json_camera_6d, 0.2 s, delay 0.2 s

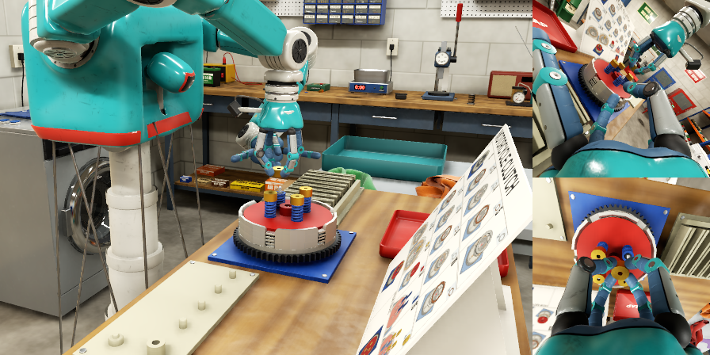R 23 -16 938, -3 96 27, 86 -12 51, 20, tips 0 -17 123, 16 0 122, 0 16 122, -18 0 123. L 24 -41 1096, 27 26 -93, 3 -96 -26, 12, tips 0 13 123, 96 0 109, 0 -13 123, -93 0 111. Base. Camera 1242, 2 -96 -28
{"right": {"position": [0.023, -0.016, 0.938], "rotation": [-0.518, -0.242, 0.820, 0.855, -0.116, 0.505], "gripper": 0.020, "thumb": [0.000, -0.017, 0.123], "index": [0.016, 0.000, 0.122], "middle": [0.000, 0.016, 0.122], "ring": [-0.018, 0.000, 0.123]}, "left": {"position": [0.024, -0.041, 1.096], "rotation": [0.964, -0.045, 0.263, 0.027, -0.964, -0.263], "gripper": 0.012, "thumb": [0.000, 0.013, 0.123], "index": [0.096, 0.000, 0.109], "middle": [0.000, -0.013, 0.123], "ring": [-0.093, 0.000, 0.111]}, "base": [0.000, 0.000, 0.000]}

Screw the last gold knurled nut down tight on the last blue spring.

{"right": {"position": [0.029, -0.005, 0.951], "rotation": [-0.529, -0.243, 0.813, 0.848, -0.122, 0.516], "gripper": 0.005, "thumb": [0.001, -0.009, 0.119], "index": [0.006, 0.001, 0.117], "middle": [0.004, 0.007, 0.117], "ring": [-0.013, 0.001, 0.120]}, "left": {"position": [0.024, -0.041, 1.096], "rotation": [0.964, -0.045, 0.263, 0.027, -0.964, -0.263], "gripper": 0.012, "thumb": [0.000, 0.012, 0.123], "index": [0.096, 0.000, 0.109], "middle": [0.000, -0.013, 0.123], "ring": [-0.096, 0.000, 0.108]}, "base": [0.000, 0.000, 0.000]}
